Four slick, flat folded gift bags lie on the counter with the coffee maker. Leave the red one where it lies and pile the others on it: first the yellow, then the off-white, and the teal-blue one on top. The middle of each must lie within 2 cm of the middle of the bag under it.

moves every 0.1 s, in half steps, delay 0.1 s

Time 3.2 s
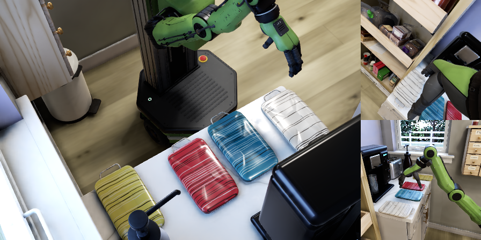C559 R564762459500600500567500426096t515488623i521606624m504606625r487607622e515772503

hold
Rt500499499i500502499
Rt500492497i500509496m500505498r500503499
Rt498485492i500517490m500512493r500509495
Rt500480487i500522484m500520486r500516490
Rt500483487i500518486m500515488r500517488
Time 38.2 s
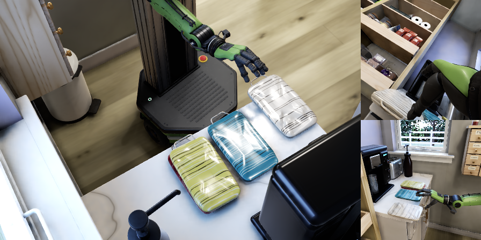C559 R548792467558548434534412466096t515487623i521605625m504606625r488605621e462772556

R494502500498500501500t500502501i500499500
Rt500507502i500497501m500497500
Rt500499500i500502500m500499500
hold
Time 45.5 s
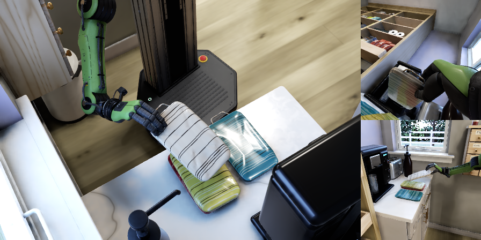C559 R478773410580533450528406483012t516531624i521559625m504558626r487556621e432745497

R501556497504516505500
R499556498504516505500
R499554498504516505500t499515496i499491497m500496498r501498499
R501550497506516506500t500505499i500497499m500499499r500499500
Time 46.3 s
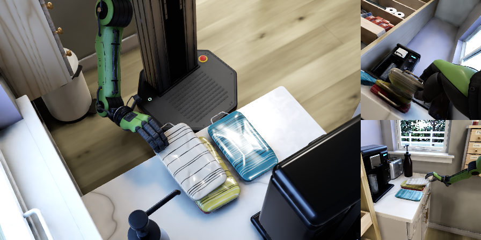C559 R478796409564542435529409470017t515528625i521561625m504560626r488558621e443752498

R502522499503508503500t500497500i500505500m500507500r500508500
R502516499501506504500m500505500
R498512501t500498500i500503500m500505500r500506500
R487506505
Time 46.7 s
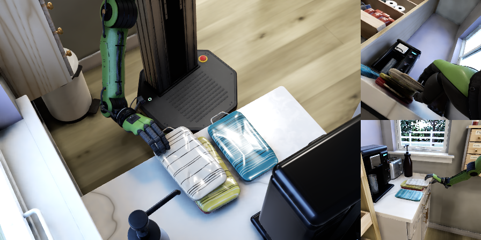C559 R478800408560544433529410467026t515525625i521566625m504566626r488566621e447753498

R476502509t500501500
R467500514501496502500t500501500
R459498517503494501500
R459494517501494502500
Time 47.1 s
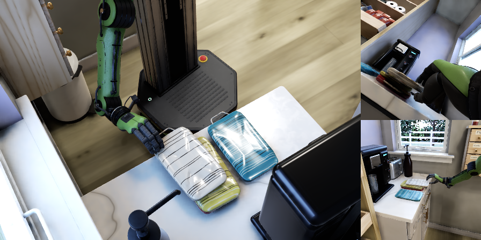C559 R472801411560545434531411467028t515525624i521568625m504568626r487568621e445752498

R467490514500494500500t500497500i500503500m500503500r500503500
R482480509497492499500
R494476502497492497500
R504480499497494497500
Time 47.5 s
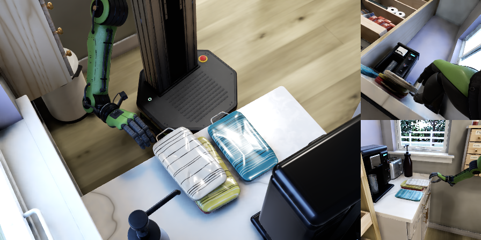C559 R467798413564544437532410469032t515523624i521570625m504571626r487571621e440751499

R511486494
R520492491499500498500
R525498487499502498500
R527500486499504498500
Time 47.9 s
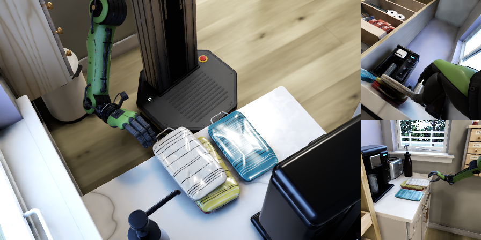C559 R469795412566543438531410471033t515522624i521571625m504571626r487571621e439750499

R527500486500504500500
R527500486500504500500
R525500487500504500500
R525500487500504500500
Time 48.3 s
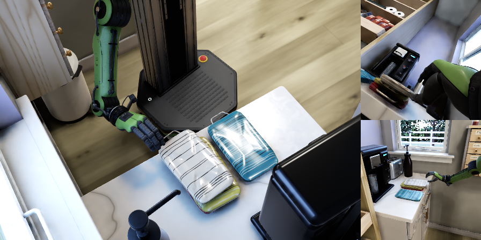C559 R474795409564542436530409470034t515522624i521571625m504571626r487571621e442751498

R523498487500504500500
R519498489
R514498493500502500500
R508500497
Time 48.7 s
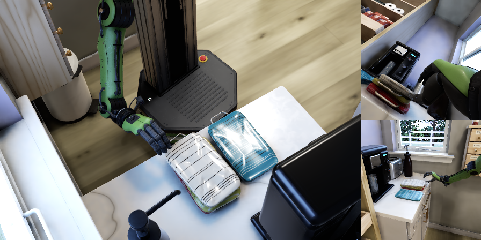C559 R480795406562542434529409469034t515522624i521571625m504571626r487571621e445752497

hold
hold
R497494503497498499500
R494484506495494498500
R495472510495490498500
